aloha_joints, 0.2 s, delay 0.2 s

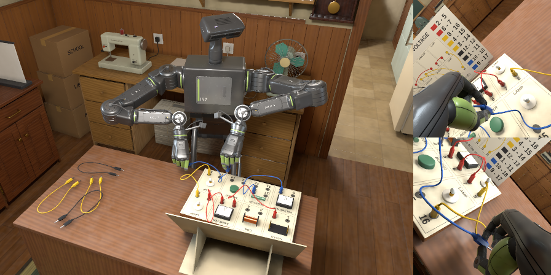R joints 73 46 -97 140 32 -84 91, 353 -105 842, -3 3 -100, 99 14 -2, 0, tips 17 36 105, 18 57 108, 6 44 63, -10 42 56, -22 41 51. L joints 109 40 -111 126 59 -61 76, 432 78 939, 0 1 -100, -93 36 1, 0, tips 14 -38 124, 16 -59 125, 7 -45 62, -10 -43 56, -22 -41 51. Torso joints 379. Base. Camera 1494 65 1827, -81 -6 -58, -8 100 1
[1.896, 0.695, -1.941, 2.203, 1.035, -1.062, 1.327, 0.00, 0.014, -0.038, 0.124, 0.016, -0.059, 0.125, 0.007, -0.045, 0.062, -0.010, -0.043, 0.056, -0.022, -0.041, 0.051, 1.274, 0.795, -1.702, 2.436, 0.550, -1.472, 1.586, 0.00, 0.017, 0.036, 0.105, 0.018, 0.057, 0.108, 0.006, 0.044, 0.063, -0.010, 0.042, 0.056, -0.022, 0.041, 0.051, 0.379, 0.000, 0.000, 0.000]

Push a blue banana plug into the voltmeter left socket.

[1.989, 0.930, -2.078, 2.101, 1.419, -0.717, 0.448, 0.00, 0.016, -0.060, 0.115, 0.020, -0.038, 0.116, 0.007, -0.045, 0.062, -0.010, -0.043, 0.055, -0.021, -0.041, 0.052, 1.383, 0.805, -1.569, 2.336, 0.880, -1.291, 1.405, 0.00, 0.019, 0.047, 0.100, 0.020, 0.045, 0.101, 0.006, 0.044, 0.063, -0.010, 0.042, 0.056, -0.021, 0.041, 0.052, 0.377, 0.000, 0.000, 0.000]
